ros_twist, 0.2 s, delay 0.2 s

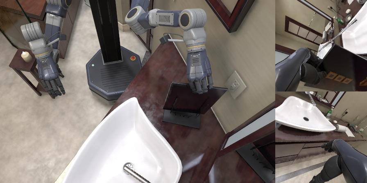R 513 -253 1020, 7 8 -99, 99 7 7, 96, tips 15 -12 123, 21 106 124, 4 106 125, -13 107 122, -28 104 102. L 742 269 1187, 35 27 -89, -90 37 -24, 2, tips 14 -35 124, 22 -51 126, 4 -53 125, -11 -55 121, -27 -57 109. Camera 1040 -12 1873, -43 9 -90, 20 98 0

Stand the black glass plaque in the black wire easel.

right_twist: {linear: {x: 0.000, y: 0.000, z: 0.000}, angular: {x: 0.00, y: 0.00, z: 0.00}}
right_gripper: {position: 0.096}
right_thumb: {thumb_x: 0.000, thumb_y: 0.000, thumb_z: 0.000}
right_index: {index_x: 0.000, index_y: 0.000, index_z: 0.000}
right_middle: {middle_x: 0.000, middle_y: 0.000, middle_z: 0.000}
right_ring: {ring_x: 0.000, ring_y: 0.000, ring_z: 0.000}
right_little: {little_x: 0.000, little_y: 0.000, little_z: 0.000}
left_twist: {linear: {x: -0.004, y: 0.001, z: -0.007}, angular: {x: 0.02, y: -0.03, z: -0.21}}
left_gripper: {position: 0.000}
left_thumb: {thumb_x: 0.000, thumb_y: 0.000, thumb_z: 0.000}
left_index: {index_x: 0.000, index_y: 0.000, index_z: 0.000}
left_middle: {middle_x: 0.000, middle_y: 0.000, middle_z: 0.000}
left_ring: {ring_x: 0.000, ring_y: 0.000, ring_z: 0.000}
left_little: {little_x: 0.000, little_y: 0.000, little_z: 0.000}
